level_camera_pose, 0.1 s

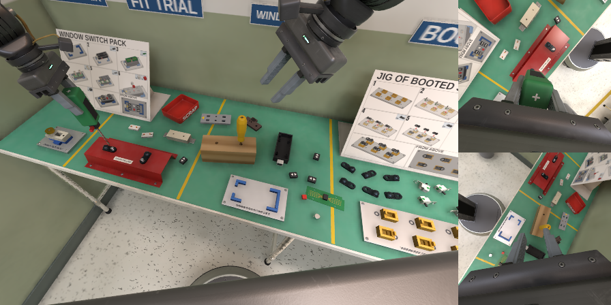R 86 239 340, -45 88 12, -43 -33 84, 35. L -410 358 434, 22 97 4, 16 0 -99, 42. Base. Head -6 53. Camera 607, 0 80 60, 100 0 0
R522560335455588512457467584035 L397589359522597504516500401042 B500500500 E500500

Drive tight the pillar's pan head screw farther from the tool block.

L397592359522597504516500401030
